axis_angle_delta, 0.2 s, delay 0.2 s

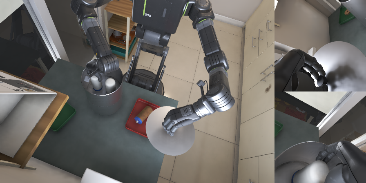R 506 -181 264, 0 0 -100, -42 -91 0, 48, tips 11 14 124, 25 77 125, 6 77 126, -10 43 56, -22 42 51. L 661 253 362, 30 3 -95, -37 93 -9, 16, tips 14 -32 124, 21 -62 125, 4 -63 124, -12 -59 122, -28 -61 109. Base. Camera 925 129 1028, -48 -8 -87, -33 94 9

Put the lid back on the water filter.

right position: 0.0 0.0 1.0; rotation: -0.09 0.18 -0.98 0.3; gripper: 6.3; thumb: 0.3 -0.8 0.0; index: 0.0 0.8 0.0; middle: 0.0 0.7 0.0; ring: 0.1 -0.3 0.3; little: 0.1 -0.2 0.5
left position: -0.3 -0.9 0.0; rotation: -0.06 0.07 -1.00 1.0; gripper: 0.1; thumb: 0.1 -1.5 -0.5; index: 0.0 0.9 -0.3; middle: 0.1 0.6 -0.2; ring: 0.0 0.0 0.0; little: 0.0 0.0 0.0
base: 0.0 0.0 0.0
